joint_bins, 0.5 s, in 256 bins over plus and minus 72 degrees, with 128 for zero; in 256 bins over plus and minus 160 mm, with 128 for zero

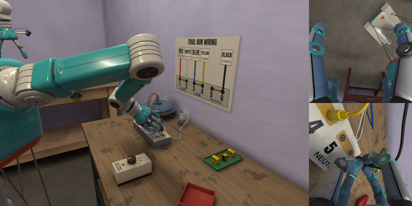R joints 52 106 -85 135 -144 86 3, 300 -594 82, 20 -73 -66, -59 -63 51, 2, tips 0 -2 121, 13 0 122, 0 13 121, -6 0 123. L joints 108 50 -58 95 -64 111 -14, 397 137 371, 0 0 -100, 0 -100 0, 126, tips 0 73 123, 73 0 123, 0 -73 123, -73 0 123. Torso joints 419. Base. Camera -414 -681 443, 93 14 -33, 14 -99 -1

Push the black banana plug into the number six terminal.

127 124 128 124 127 131 126 0 128 128 128 129 129 128 127 128 127 128 128 128 128 128 128 128 128 128 128 255 128 128 128 128 128 128 128 128 128 128 128 128 128 128 128 128
